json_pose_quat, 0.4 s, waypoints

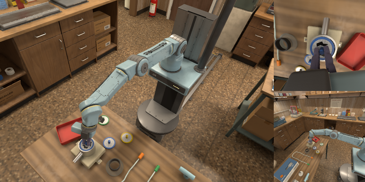R 851 9 911, 33 12 -94, 35 -94 0, 12. Base. Camera 1064 380 1706, -58 -37 -72, -61 79 9
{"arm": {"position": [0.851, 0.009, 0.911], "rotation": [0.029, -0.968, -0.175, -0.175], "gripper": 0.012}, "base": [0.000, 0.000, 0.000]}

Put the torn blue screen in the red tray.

{"arm": {"position": [0.849, -0.003, 0.931], "rotation": [0.025, -0.973, -0.149, -0.175], "gripper": 0.008}}
